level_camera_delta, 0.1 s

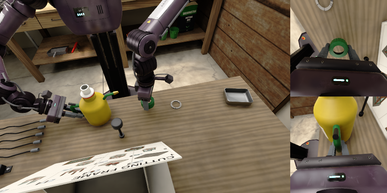R -327 551 380, 78 61 12, 15 0 -99, 16. L -22 530 415, 0 100 0, -21 0 -98, 58. Base. Camera 1375, -5 76 64, 100 6 0

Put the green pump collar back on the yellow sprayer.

R500500500500500500484 L500449500501500500490 B500500500
